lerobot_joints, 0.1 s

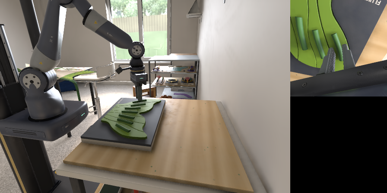R joints -21 33 93 0 54 168, 462 153 71, 0 0 -100, -55 84 0, 18. Torso joints 442. Base. Camera 678 -548 348, -24 90 -35, 97 24 -4
{"j1.pos": -20.8, "j2.pos": 33.5, "j3.pos": 92.6, "j4.pos": -0.1, "j5.pos": 53.9, "j6.pos": 167.6, "grip.pos": 17, "t1.pos": 442.0, "forward.pos": 0.0, "left.pos": 0.0, "turn_left.pos": 0.0}

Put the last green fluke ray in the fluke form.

{"j1.pos": -20.8, "j2.pos": 29.4, "j3.pos": 91.5, "j4.pos": -0.2, "j5.pos": 59.1, "j6.pos": 167.6, "grip.pos": 53, "t1.pos": 442.0, "forward.pos": 0.0, "left.pos": 0.0, "turn_left.pos": 0.0}
